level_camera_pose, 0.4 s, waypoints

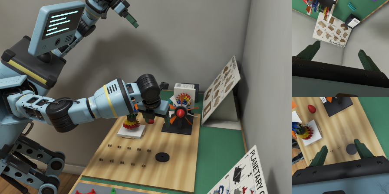R 54 547 1034, 19 87 45, 91 1 -42, 78. L -51 236 1483, 70 71 8, -11 0 99, 110. Base. Camera 1503, 1 39 92, 100 -2 0
R514637508519587545591501458078 L487559621570571508489500599110 B500500500

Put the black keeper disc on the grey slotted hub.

R520661500526584547587500451078
